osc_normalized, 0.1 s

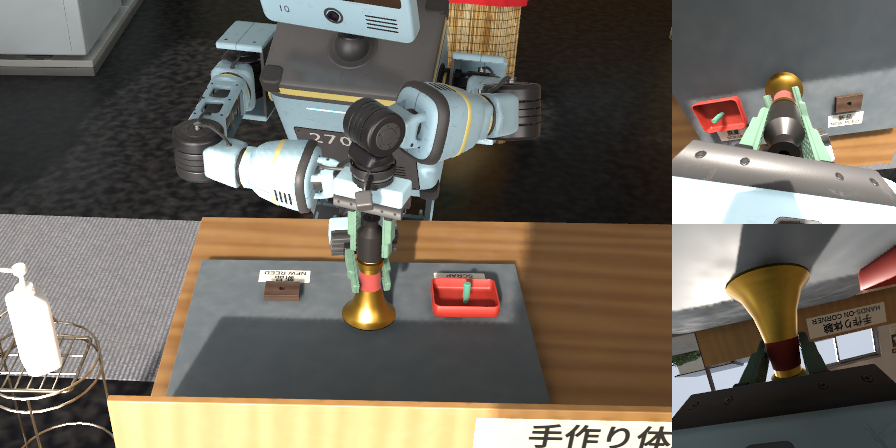R 633 155 88, 87 35 -34, -37 93 0, 40. L 624 151 155, 0 0 -100, -15 -99 0, 43. Base. Camera 1740 388 933, -81 -21 -54, -26 97 0

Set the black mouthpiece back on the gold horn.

[0.000, 0.000, 0.000, 0.000, 0.000, 0.000, 0.53, 0.000, 0.000, 0.000, 0.008, 0.006, -0.355, 0.41, 0.000, 0.000, 0.000]
